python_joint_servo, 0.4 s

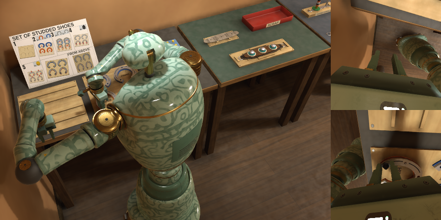R joints 100 -2 -107 92 -113 86 -16, 396 74 37, 0 1 -100, 99 -11 0, 24. L joints 118 90 -109 128 127 -111 52, 343 400 125, 0 0 -100, -38 -93 1, 35. Torso joints 314. Base. Camera -628 595 1303, 46 -45 -77, -70 -71 -1
right.servo_j([1.748, -0.033, -1.874, 1.599, -1.972, 1.497, -0.274])
right.gripper.move(0.024)
left.servo_j([2.067, 1.578, -1.902, 2.236, 2.219, -1.940, 0.899])
left.gripper.move(0.035)
torso.move(0.314)
base.move(0.000, 0.000, 0.000)

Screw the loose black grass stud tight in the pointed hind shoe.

right.servo_j([1.818, -0.058, -1.948, 1.603, -1.869, 1.398, -1.185])
